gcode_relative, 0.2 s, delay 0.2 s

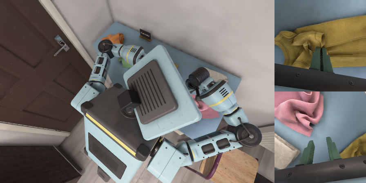R 453 -175 963, 0 0 -100, -82 58 0, 31. L 443 90 885, 1 -1 -100, 96 -27 1, 3. Base. Camera 66 -163 1746, 25 30 -92, 59 -80 -10

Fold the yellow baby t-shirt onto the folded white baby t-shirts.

T2 G91 G1 X-6.8 Y-9.6 Z0.4 A-0.1 B0.1 C-5.2 S4.4
